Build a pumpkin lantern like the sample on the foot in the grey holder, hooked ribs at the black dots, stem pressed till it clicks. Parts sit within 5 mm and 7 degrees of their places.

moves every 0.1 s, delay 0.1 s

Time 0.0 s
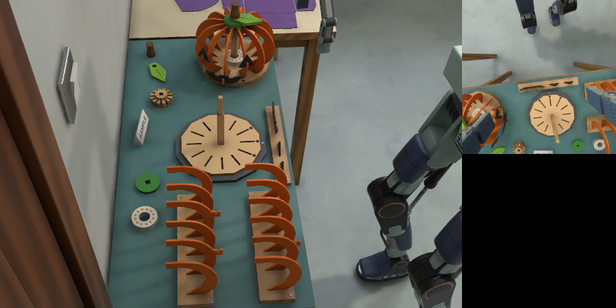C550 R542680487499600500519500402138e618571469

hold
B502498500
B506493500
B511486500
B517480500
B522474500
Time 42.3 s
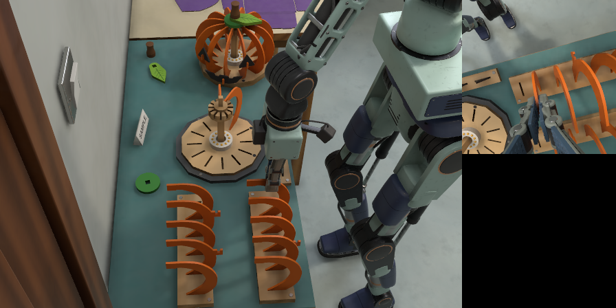C550 R522728425495600499506499400003e571588453

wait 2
R500495500
R500489500
R500484500
R500481500
R499475500
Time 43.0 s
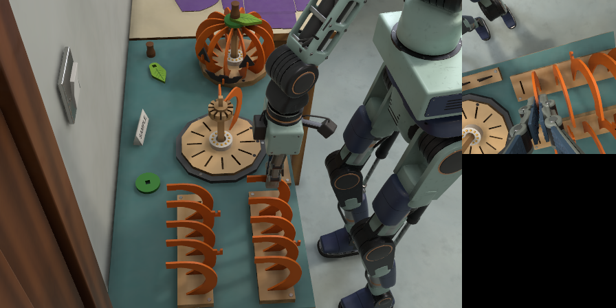C550 R522723425495600499506499400003e573586455

R499469502500498500500
R496458507500493500500
R492448514500487500500
R487446524501480499500
R482449532502472499500
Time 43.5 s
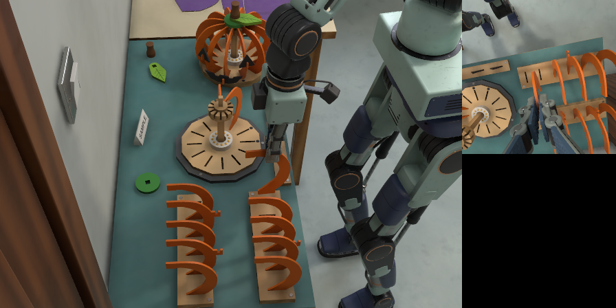C550 R519700429494600497520499402003e582576470

R478456538501466499500
R477462542501462498500
R476467544501460499500
R475472544501460500500
R475478544501459500500
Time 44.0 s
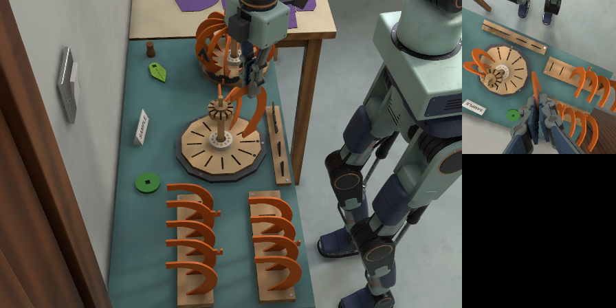C550 R509680448497600496571499430003e583572482

R476485543501460499500e490503506
R476497544500460500500e485505504
R476509544499460500500
R476520544499460501500
R476529543499461501500
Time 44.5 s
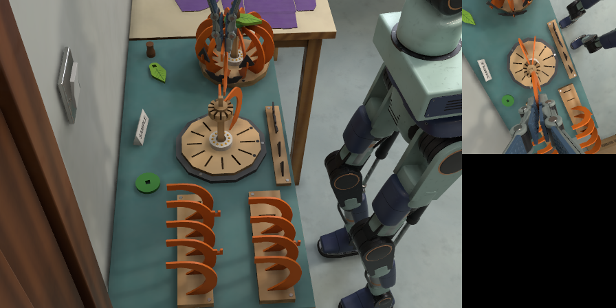C550 R496675472501600495600499497003e576574486

R480541537499466501500
R484551529499472501500
R490558519500482501500
R494561511500489501500
R498555504
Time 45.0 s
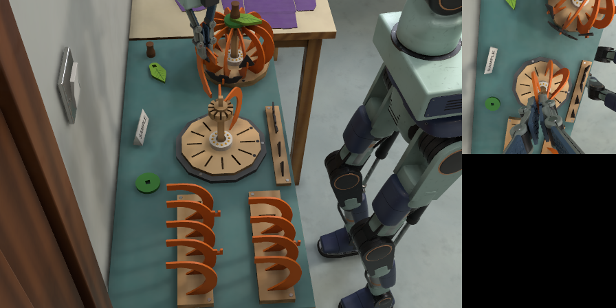C550 R486699490504600494586500551003e558582491

R500546501e479516496
R501533500
R501522499500500501500
R500512499
R500504500
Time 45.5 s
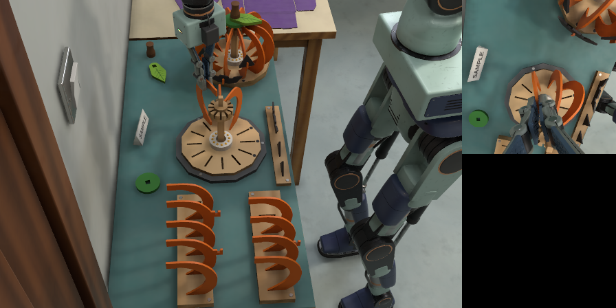C550 R486721492503600494584500555003e546591491

hold
R500500500
hold
hold
hold
R501502499500500501500
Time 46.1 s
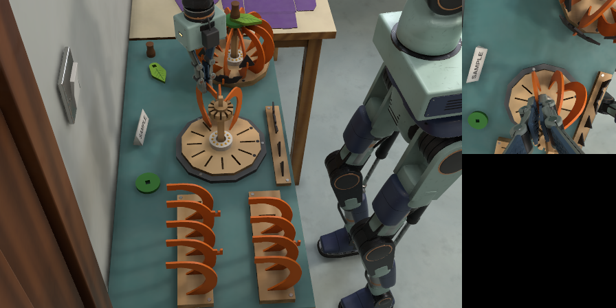C550 R486722492503600494584501555003e546591491

R501504498500500502500
R501504498
R501503499
R501504500
R500505500501500501500
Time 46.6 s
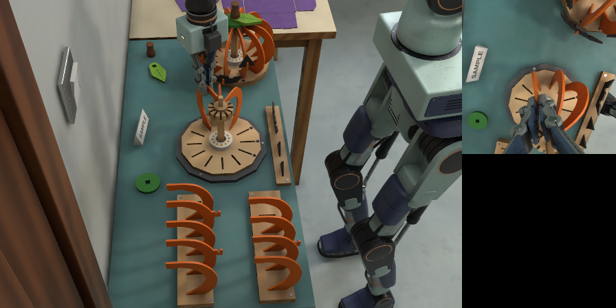C550 R486724491501600494584502555003e546591490

R500505499
R500500500500500500500
hold
R500500499
R501500499
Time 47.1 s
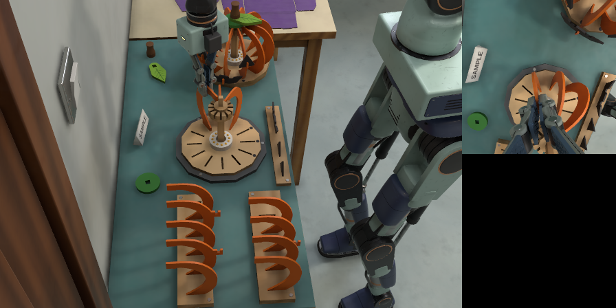C550 R486724491501600495584502555003e546591490

hold
hold
R500500499500500500500
R501499499501500500500
R501498499501500500500
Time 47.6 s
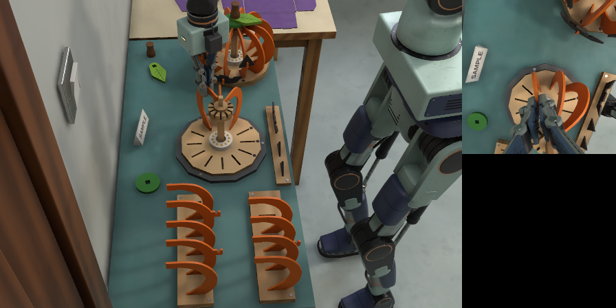C550 R486724491500600496584502555003e547591490

R500498499501500501500
R500499499502500501500
R500501499
R500504499
R501506499
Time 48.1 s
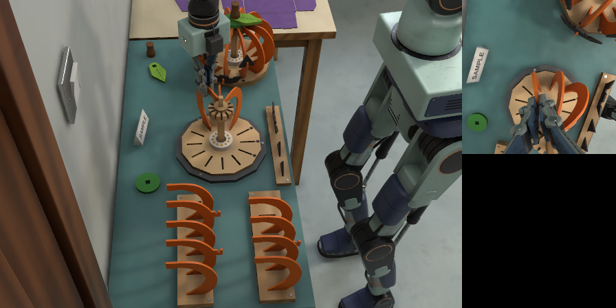C550 R486724490499600498584502554003e547591488

R501506500501500500500
R501506500
R501506500
hold
R501502500
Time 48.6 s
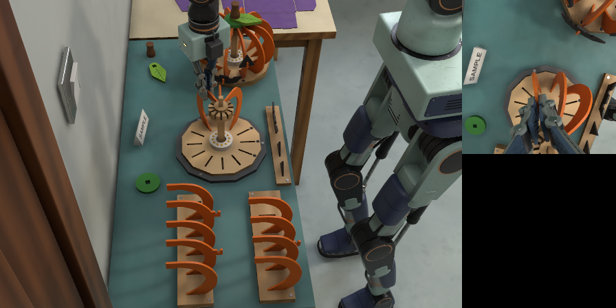C550 R486727490499600498584502554003e546592488

R501501500500499500500
hold
hold
R501500500500500500510
hold
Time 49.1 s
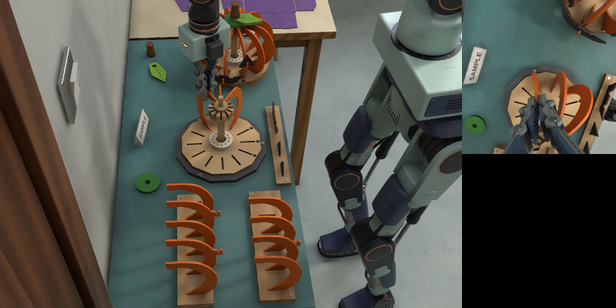C550 R486727490499600498584502555004e546592488

hold
R499500500
R499498500
R500487500
R500473498500501500500
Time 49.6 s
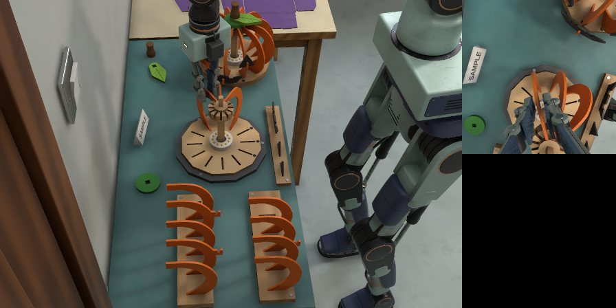C550 R486726490499600498584502555016e546592488

R499468488500510500500
R498470475500521500504
R497473465500530500500
R497475461500534501500
R497477459500536501500
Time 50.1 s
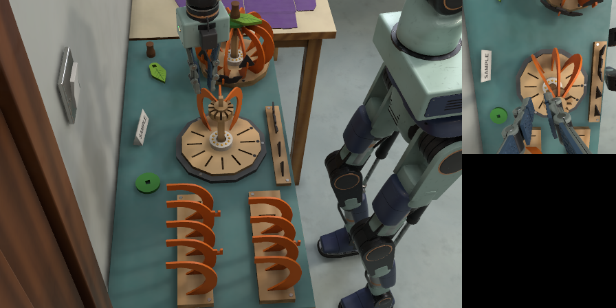C550 R485709476497600498599503517020e556585480

R498479459500536500500e513500472
R497480458499537500500e512502472
R497483459499536501500
R497487459499537501500
R497492459499536501500
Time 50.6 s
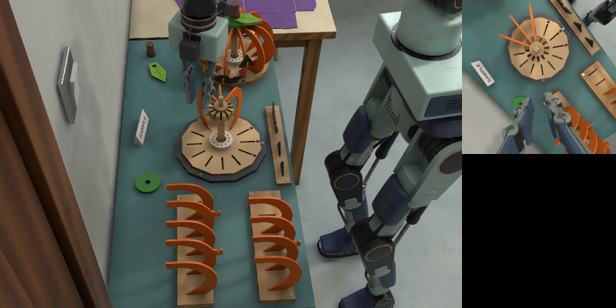C550 R484699454495600499587504450020e562586466

R497500459499536501500
R498508459498537501500
R497515459498537501500
R497519459498536501500
R498523462498533502500
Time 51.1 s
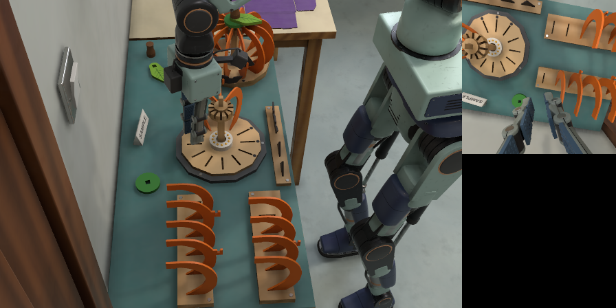C550 R482702434495600500542503409020e563593453

R498525467498530502500e500524471
R499523478498520501500
R499518490499509501500
R499511498499503501500
hold
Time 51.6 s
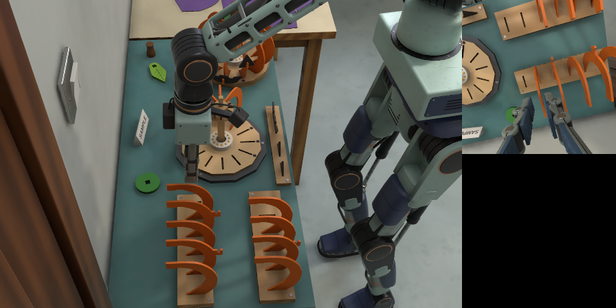C550 R482714421493600501505501400020e562604441

R500501500
hold
hold
hold
R501508500
R501517500
